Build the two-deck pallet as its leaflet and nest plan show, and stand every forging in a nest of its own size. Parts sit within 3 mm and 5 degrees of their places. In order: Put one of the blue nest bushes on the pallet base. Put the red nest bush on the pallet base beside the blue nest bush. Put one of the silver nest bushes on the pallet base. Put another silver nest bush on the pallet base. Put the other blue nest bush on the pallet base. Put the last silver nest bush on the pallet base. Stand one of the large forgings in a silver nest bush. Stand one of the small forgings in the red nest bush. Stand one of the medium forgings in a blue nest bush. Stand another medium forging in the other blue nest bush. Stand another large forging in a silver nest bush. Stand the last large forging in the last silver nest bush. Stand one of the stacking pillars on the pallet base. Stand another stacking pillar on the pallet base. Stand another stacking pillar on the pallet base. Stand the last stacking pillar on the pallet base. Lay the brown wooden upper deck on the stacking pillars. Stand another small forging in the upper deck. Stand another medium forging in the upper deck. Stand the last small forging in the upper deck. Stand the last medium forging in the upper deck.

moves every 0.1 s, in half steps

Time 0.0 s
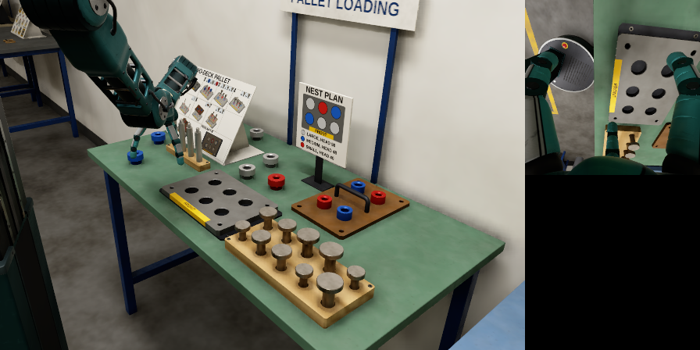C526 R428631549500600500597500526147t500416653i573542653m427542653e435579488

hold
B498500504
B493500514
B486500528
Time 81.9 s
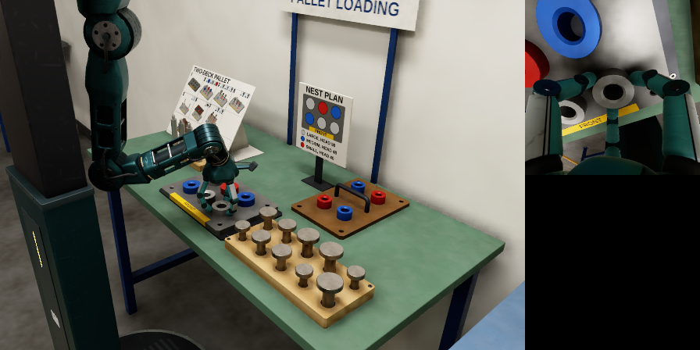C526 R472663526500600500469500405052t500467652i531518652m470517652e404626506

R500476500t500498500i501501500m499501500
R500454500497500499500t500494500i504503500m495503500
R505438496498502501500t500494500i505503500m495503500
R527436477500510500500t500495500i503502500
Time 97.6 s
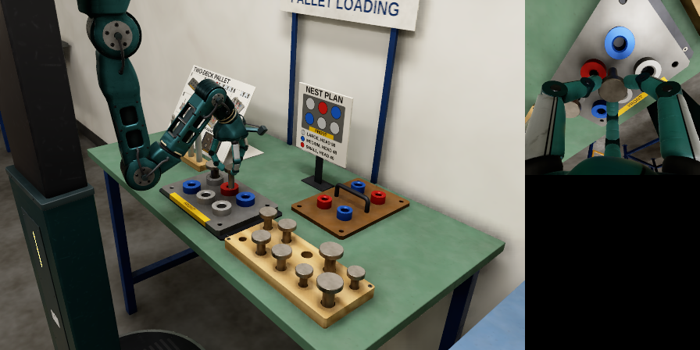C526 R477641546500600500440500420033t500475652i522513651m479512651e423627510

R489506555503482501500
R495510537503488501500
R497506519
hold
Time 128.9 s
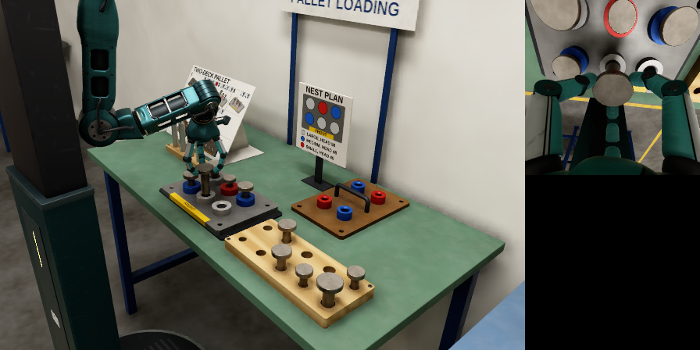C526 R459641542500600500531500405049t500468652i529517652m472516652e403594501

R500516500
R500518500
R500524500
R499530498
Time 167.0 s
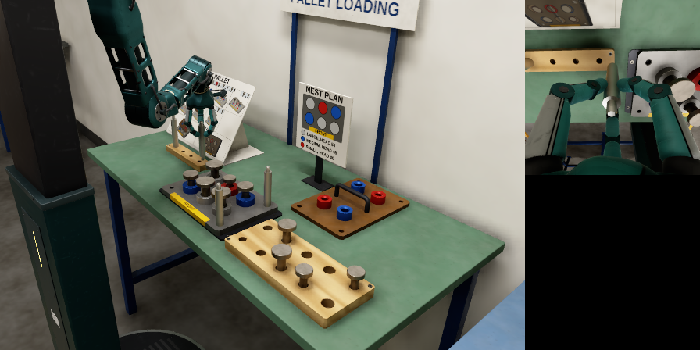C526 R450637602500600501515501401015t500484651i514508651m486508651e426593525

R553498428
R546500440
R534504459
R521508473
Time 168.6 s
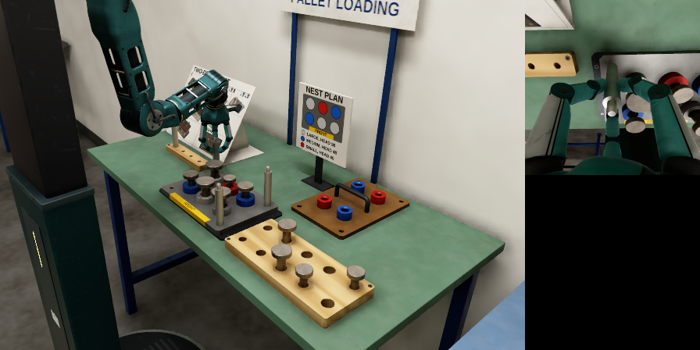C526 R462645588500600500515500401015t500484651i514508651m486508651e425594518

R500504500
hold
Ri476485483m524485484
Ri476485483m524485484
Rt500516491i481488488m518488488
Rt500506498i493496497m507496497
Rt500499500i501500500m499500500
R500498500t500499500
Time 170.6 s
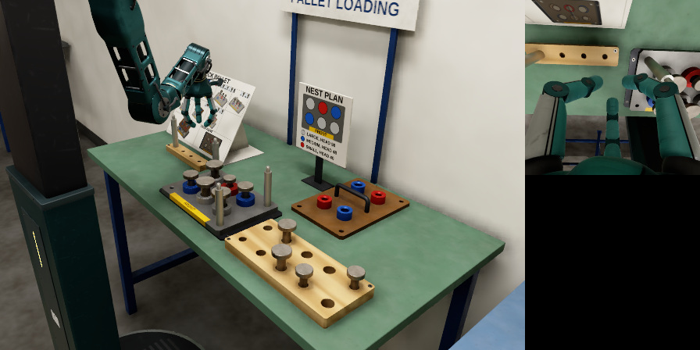C526 R445629609500600500521500402031t500476652i521512652m479512652e427591532

R440496577500492500500
R440496577502492499500
R438496578503494501500
R438494578501494502500
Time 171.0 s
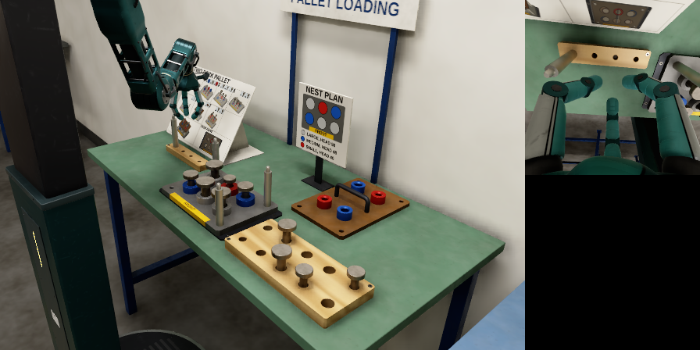C526 R432628625500600500526500403032t500475652i521512652m479512652e425586545

R440494577500494500500
R447498567503494501500
R456502554503496501500
R470506540
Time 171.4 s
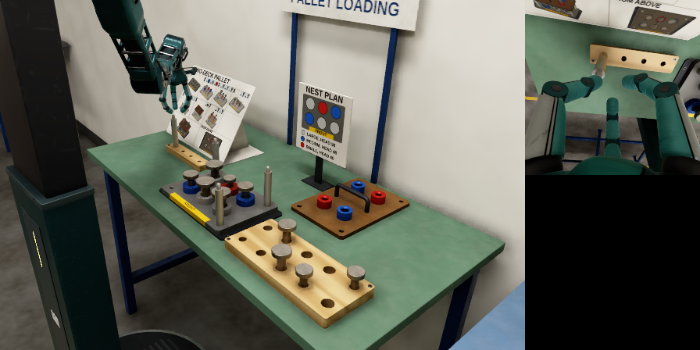C526 R420628640500600500530500404032t500475652i521512652m479512652e421578558

R479508527502498499500
R490506511
hold
hold
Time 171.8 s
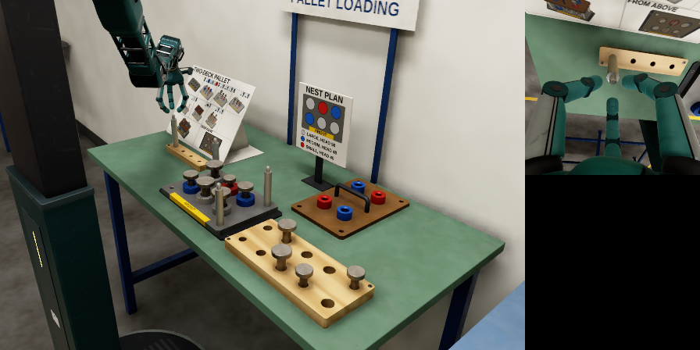C526 R418629644500600500530500405032t500475652i521512652m479512652e420576561

hold
hold
R500508500
R500516500
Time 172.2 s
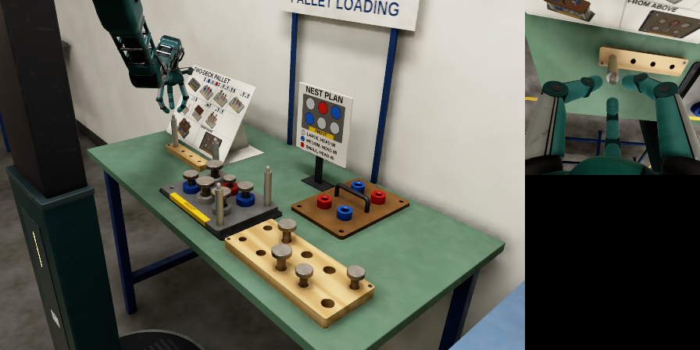C526 R418630643500600501530500405032t500475652i521512652m479512652e420576560

R500526500
R500534500
R500546500
R500554500
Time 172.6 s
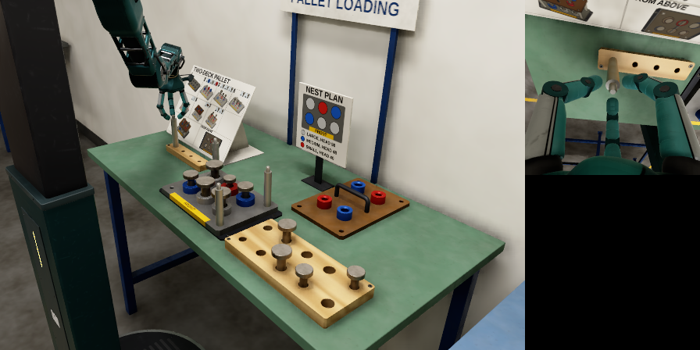C526 R418637643500600500530500405032t500475652i521512652m479512652e420576561

R500546500
R500530500
R500516500501500502500
R502510499
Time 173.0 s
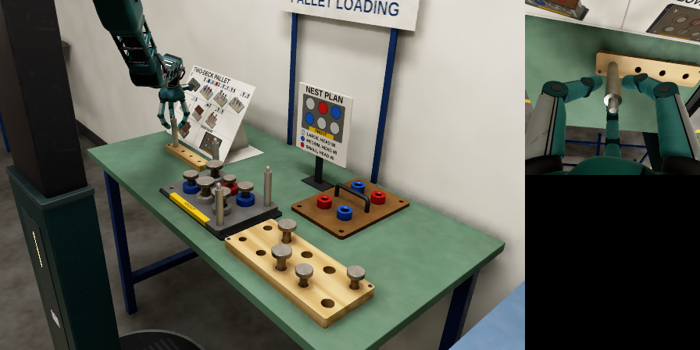C526 R417645643500600500530500405032t500475652i521512652m479512652e420575562

R502504499
hold
hold
Rt500505500i495497500m505497500
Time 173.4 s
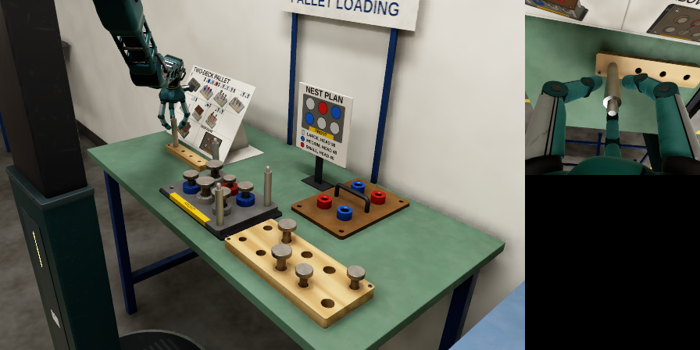C526 R418645643499600500530501405031t500476652i521512653m479512652e420575562

Rt500510500i490494500m509495500
Ri493496500m507496500
Rt500505498i492495496m508495496
Rt500511494i483490489m516490490
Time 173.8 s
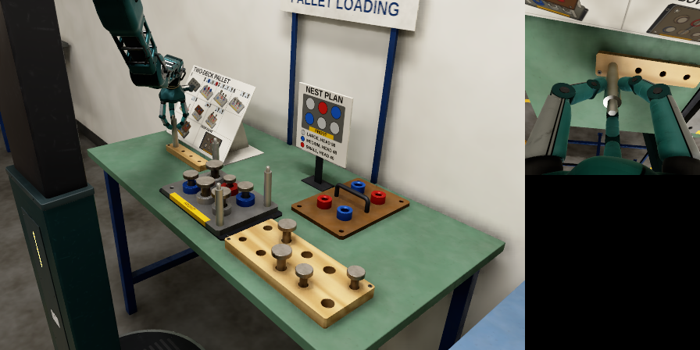C526 R418645643499600500530501405017t500483652i515508653m485509652e420575562

Rt500518489i475486482m524486483
R500494500t500519489m524486483
R500482500499500498500i476486483
R501470493499498498500i475486483m525486483
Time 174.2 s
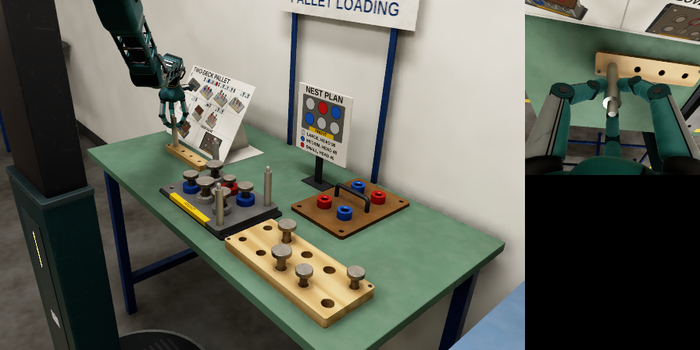C526 R418644643500600500531500405015t500484651i514508652m486508651e420576561

R503466477500494500500t500520489i474485481m526485482
R507470451500490500500
R511480425500484500500
R513490407500480500500
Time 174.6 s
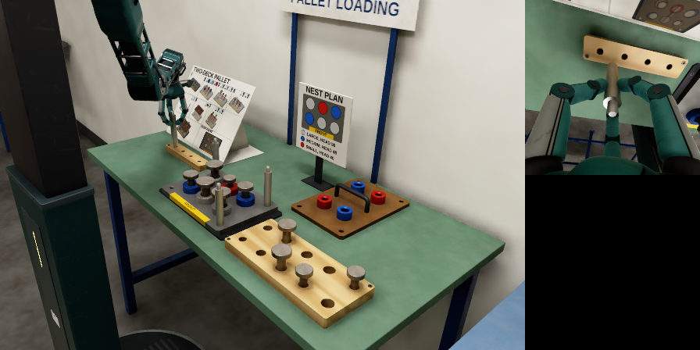C526 R419639631500600500539500408015t500484651i514508652m486508651e421583551

R515494395500478500500
R514494393498476501500
R514496393498476501500
R514498393498476501500
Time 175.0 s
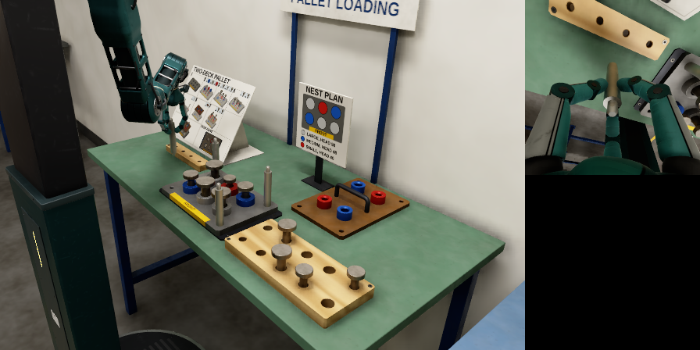C526 R422638609500600501554501416015t500484651i514508652m486508651e421591532

R514498393497476499500
R515496395497476499500
R514496393498476501500
R514498393498476501500
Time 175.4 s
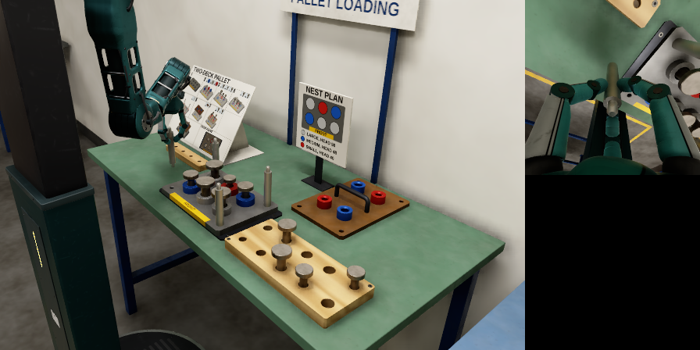C526 R426637586500600501568500427015t500484651i514508652m486508651e419595513

R514498393498476501500
R513498400498476501500
R512500414498480501500
R509506432497486499500
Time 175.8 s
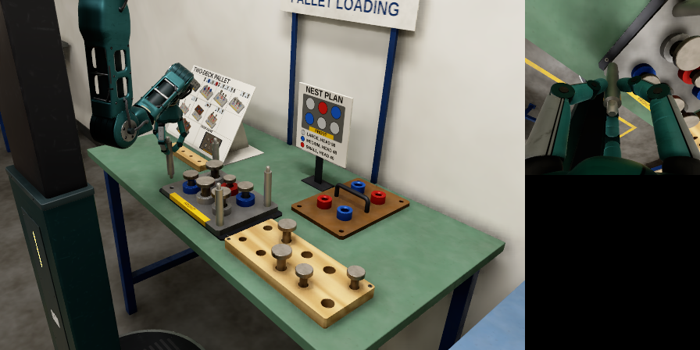C526 R429637566500600501579501439015t500484651i514508652m486508651e413595499

R508510453497490499500
R503510472500492500500
R501504488
R501500497498500501500
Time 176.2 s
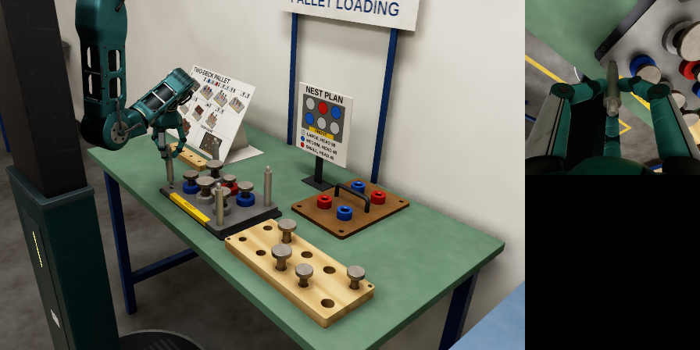C526 R429639561500600501582501442015t500484651i514508652m486508651e410594495

hold
hold
R500504500
R502510499
